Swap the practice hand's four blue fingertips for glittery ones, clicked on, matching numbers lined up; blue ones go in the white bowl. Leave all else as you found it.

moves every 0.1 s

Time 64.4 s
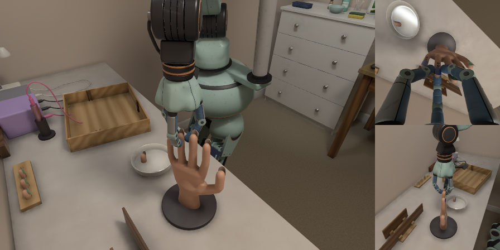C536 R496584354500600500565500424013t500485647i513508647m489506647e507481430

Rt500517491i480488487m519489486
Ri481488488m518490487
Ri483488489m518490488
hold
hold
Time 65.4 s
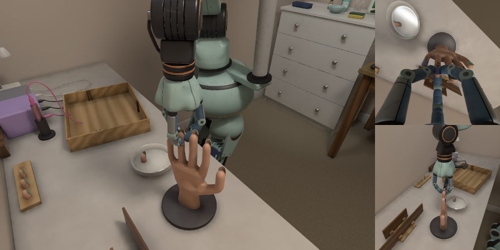C536 R496584354500600501565501424010t500486646i512507646m491506646e508481430

R501484500t500522488i476483482m523485482
R501480500
R500475501500500500500t500519490i479485485m519487486
R501471504498501500500t500515492i483487489m515489490
R506480520493503501500
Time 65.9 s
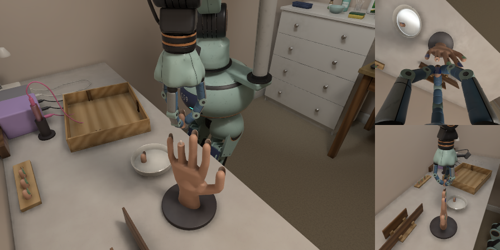C536 R497571355500600497564498423010t500486647i512507646m491506646e509477435

R510496538488506502500t500516492
R506514547487507502500
R498528545490508501500t500518490i480486486m517487487
R489536540493509500500t500520489i478484484m519486486
R484539535495509500500t500522487i476483481m521485483
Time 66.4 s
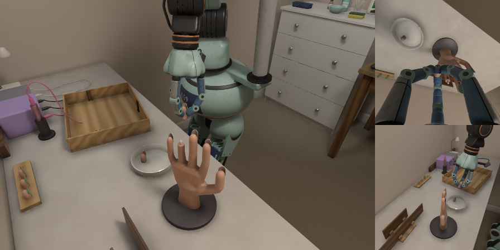C536 R496583378495598479552484416010t500486647i512507646m491506646e511466456

R481540533497509501500
R479541531498508501500
R475541527499508500500m520485484
R471540522501508499500
R467538515503507499500
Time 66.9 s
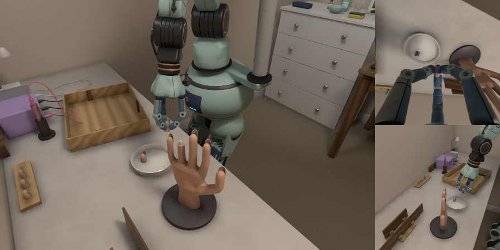C536 R483605392492597478539483409009t500486647i512507646m491506645e504470451

R466534510505506500500
R471526506504505500500
R479517502503503500500
R489508501
Rt501517491i483486488m513488490
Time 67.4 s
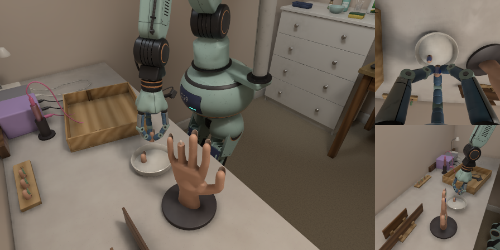C536 R472615395492598484533488407009t500486647i512507646m491506645e494477442

Rt501516491i484487489m512488491
R500500500500501500500t501516491
R500500500t501517491
hold
hold
R499509491503500499500
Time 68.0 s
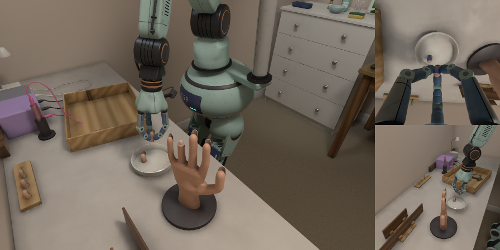C536 R472615395491598484533488406010t500485647i513506646m491505645e494477442

R498519482505500498500
R498527478506500497500
R498529480506500497500
R498528488504500498500m511489492
R499525495501500499500t501518490i484487489
